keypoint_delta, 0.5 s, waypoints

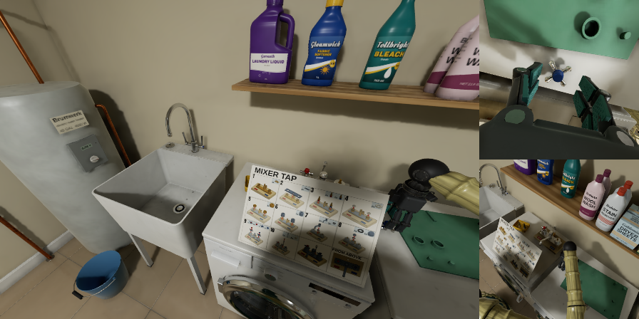R 591 560 414, 0 100 0, -37 0 -93, 68. Base. Camera 1475, 0 56 83, 100 0 0

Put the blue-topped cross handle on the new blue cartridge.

R504543503499499500499499500 B500500500
